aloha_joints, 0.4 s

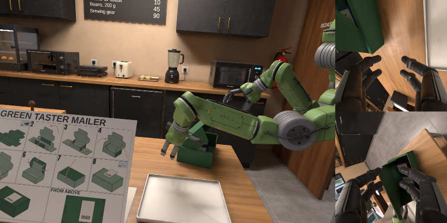R joints -31 -41 71 102 11 -120 -96, 466 -110 1017, 66 -18 -73, -65 35 -67, 39, tips 18 -28 146, 18 28 146, -18 28 146, -18 -28 146. L joints 8 14 41 47 63 -107 -65, 656 160 873, 29 -44 -85, 12 90 -43, 44, tips 18 30 147, 18 -30 147, -18 -30 147, -18 30 147. Torso joints 697. Base. Camera 450 873 1243, 30 -91 -28, -94 -34 8
[0.147, 0.252, 0.719, 0.822, 1.096, -1.865, -1.130, 0.35, 0.018, 0.030, 0.147, 0.018, -0.030, 0.147, -0.018, -0.030, 0.147, -0.018, 0.030, 0.147, -0.545, -0.723, 1.232, 1.779, 0.193, -2.094, -1.680, 0.31, 0.018, -0.028, 0.146, 0.018, 0.028, 0.146, -0.018, 0.028, 0.146, -0.018, -0.028, 0.146, 0.697, 0.000, 0.000, 0.000]

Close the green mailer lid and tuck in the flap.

[0.100, 0.554, 0.405, 0.570, 1.219, -1.576, -1.421, 0.35, 0.018, 0.030, 0.147, 0.018, -0.030, 0.147, -0.018, -0.030, 0.147, -0.018, 0.030, 0.147, -0.636, -0.455, 1.383, 1.418, 0.253, -2.409, -1.871, 0.31, 0.018, -0.028, 0.146, 0.018, 0.027, 0.146, -0.018, 0.028, 0.146, -0.018, -0.028, 0.146, 0.695, 0.000, 0.000, 0.000]
